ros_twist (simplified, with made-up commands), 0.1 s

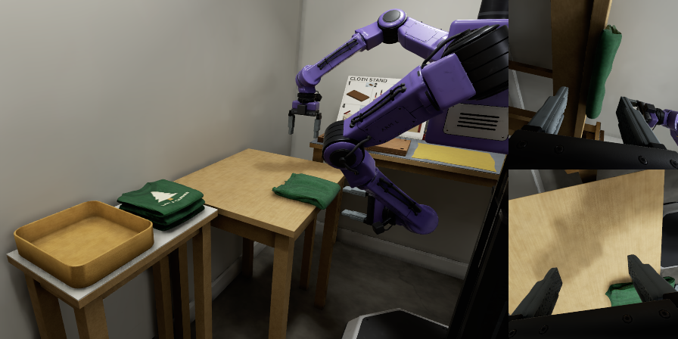R 550 -230 871, 0 0 -100, -100 0 0, 94. L 302 -10 728, 97 -20 -9, 9 0 100, 70. Base. Camera 127 920 1149, 46 -82 -34, -87 -50 4

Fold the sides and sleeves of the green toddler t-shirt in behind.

right_twist: {linear: {x: 0.000, y: 0.000, z: 0.000}, angular: {x: 0.00, y: 0.00, z: 0.00}}
right_gripper: {position: 0.094}
left_twist: {linear: {x: 0.016, y: 0.003, z: -0.001}, angular: {x: 0.00, y: 0.00, z: 0.00}}
left_gripper: {position: 0.070}
cmd_vel: {linear: {x: 0.000, y: 0.000}, angular: {z: 0.00}}
